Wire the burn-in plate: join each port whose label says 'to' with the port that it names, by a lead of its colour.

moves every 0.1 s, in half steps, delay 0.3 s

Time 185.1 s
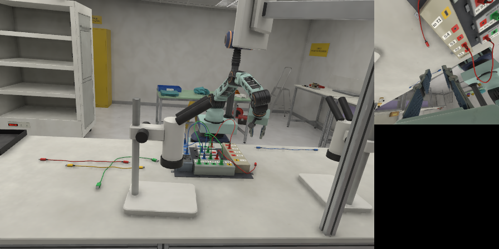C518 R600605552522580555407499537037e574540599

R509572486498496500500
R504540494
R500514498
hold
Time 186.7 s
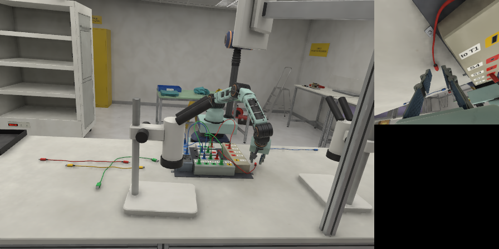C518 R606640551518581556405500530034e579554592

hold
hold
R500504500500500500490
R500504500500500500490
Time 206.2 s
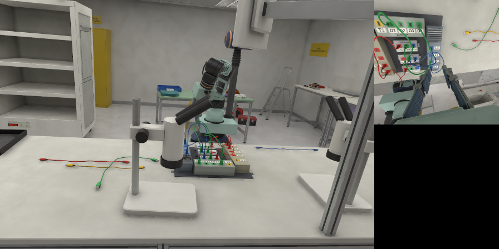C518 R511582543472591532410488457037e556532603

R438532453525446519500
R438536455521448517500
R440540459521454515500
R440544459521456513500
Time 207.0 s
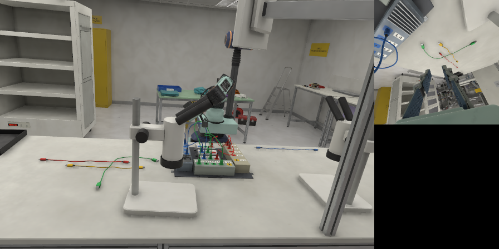C518 R483596524430568521471499404037e556547593

R438570459500474506500
R452558466498486504500
R473534481
R492512494498498500500
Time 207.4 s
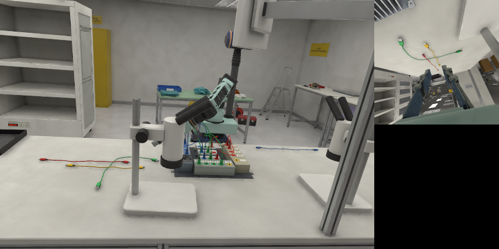C518 R469610514420560498503501400037e559547593

R500498500
hold
B499500500
B491496500
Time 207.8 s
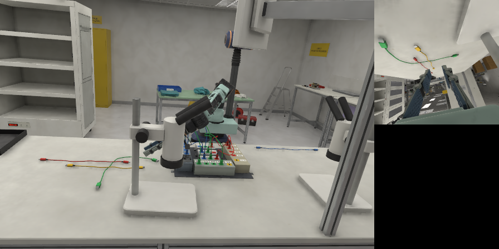C518 R462618510419559493509500400037e555553590

B477491500
B465486500
B462485500
B470488501
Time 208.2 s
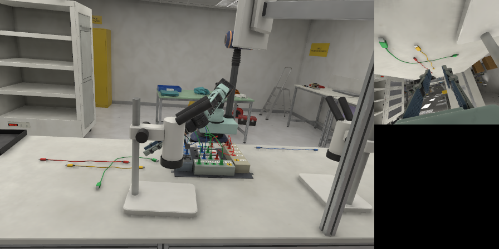C518 R462618510419559493509500400037e554552591

B484494501
B497497500
B503496500
B502491500
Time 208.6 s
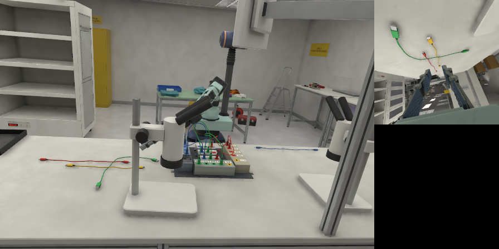C518 R455618525420559493509500400037e547552605

B500486500
B500482500
B500478500
B500475500
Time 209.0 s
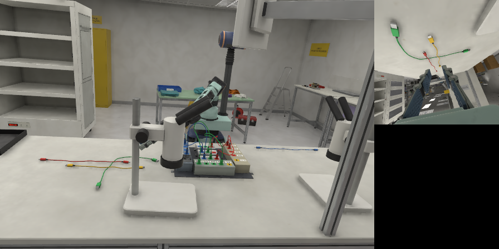C518 R454618525419559493509500400037e545552606

B500472500
B500468500
B500466500
B499464500
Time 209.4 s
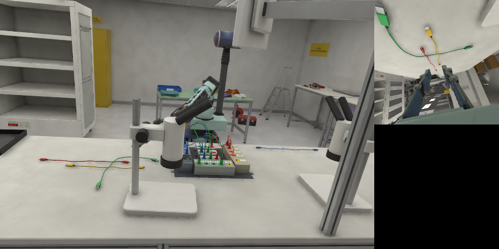C518 R444618524419559493509500400037e536552605

B500463500
B500462500
B500463501
B500463501
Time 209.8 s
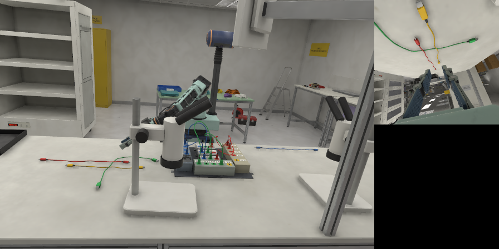C518 R429618523419559493509500400037e521552604

B500463500
B500464500
B500466500
B500468500
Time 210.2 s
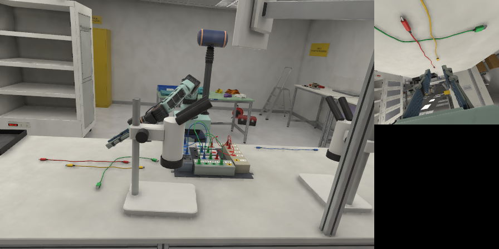C518 R413618522419559493509500400037e505552603

B500471500
B500474500
B500478500
B500481500
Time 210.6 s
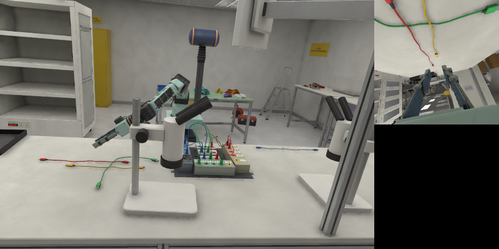C518 R398618521420559493509500400036e490552601

B500485500
B500489500
B500493500
hold
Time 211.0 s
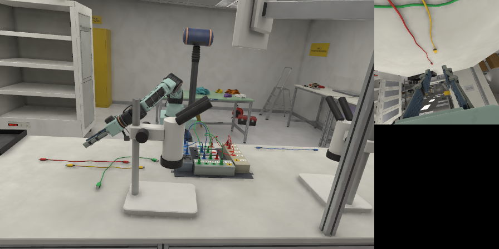C518 R388618520420559493509500400036e480552600

hold
hold
hold
hold
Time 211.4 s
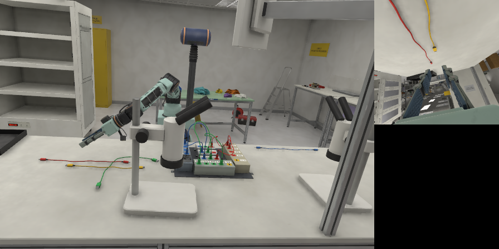C518 R384618519420559493509500400036e477552600

R494538496
R489576489
R489590489500502500500
R492574492
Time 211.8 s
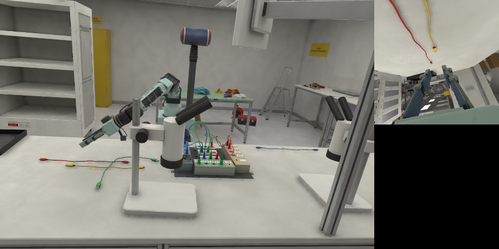C518 R385618519419559493509500400037e477552600

R496542498
R498514500
R500500500
hold
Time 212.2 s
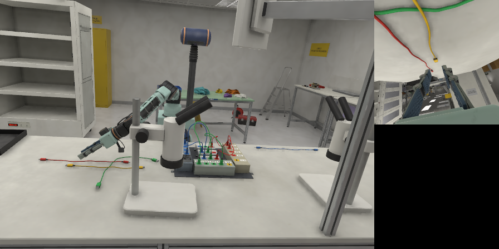C518 R383634517419559494508500400037e474564596

R498502498
R484506497
R468514498
R454524498
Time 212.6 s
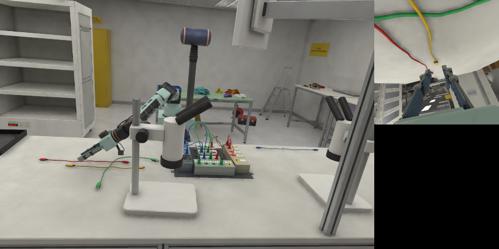C518 R382636517419559493508500400037e474565596

R450530496
R458534496500500500500
R472534497
R486524497
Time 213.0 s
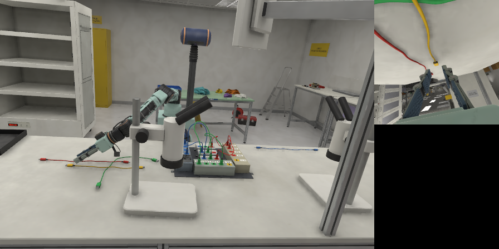C518 R376639517419559494508500400037e469569595

R496512500500500500500
hold
hold
R500506502502500500464
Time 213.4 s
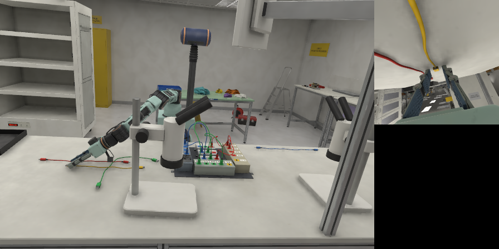C518 R369645516419559494507500400036e463577595

hold
hold
hold
R500504502500500498500
R500504502
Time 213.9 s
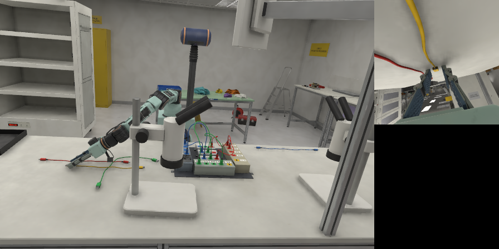C518 R369645516419558494508500400030e463578595

hold
hold
R500494502
R504480502502500498500
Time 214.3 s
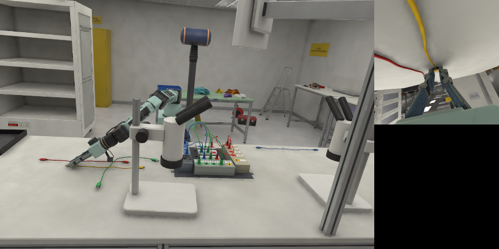C518 R369645516419559493508499400015e463577595

R522452503502500490500
R542432508501500482500
R557420513499500476500
R567418515499500470500
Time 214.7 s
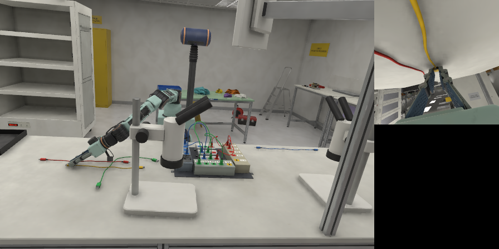C518 R369644516420559494508500400015e463576595

R573416516498500468500
R575416516498498468500
R579416516496498468500
R581414518496498466500
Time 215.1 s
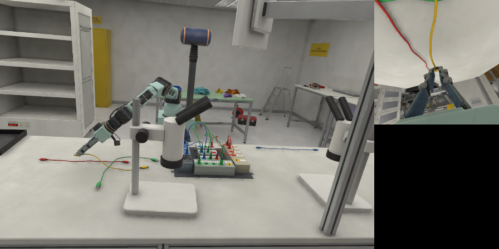C518 R381628518431572493509498400015e465556600

R577416518494496468500
R569418515493496472500
R565416513491496474500
R557418513491496478500
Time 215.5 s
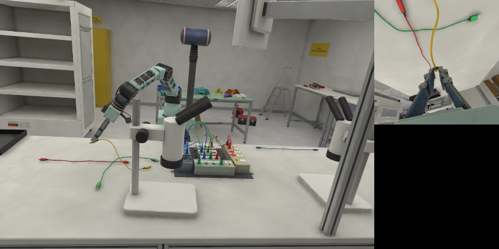C518 R399609522449585488510492401015e465537610

R549420514491500482500
R545426514493504484500
R541430516493510484500
R537436520493516486500
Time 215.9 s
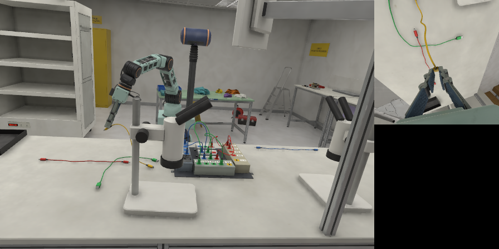C518 R413591525466592481512484402015e465524621

R533442524495522488500
R533446528497530488500
R533454530497536488500
R536454534499542488500
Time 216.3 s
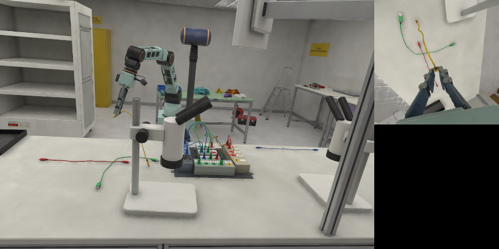C518 R423576529476594477503477403015e466518627

R542458540501548486500
R548462542499554484500
R556466545499558484500
R562466545499562484500
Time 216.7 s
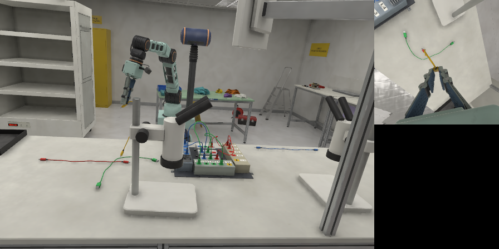C518 R430565536478596480476475406015e469515631

R568464541497564482500
R570462539495564482500
R572458538495566480500
R574456534493564480500
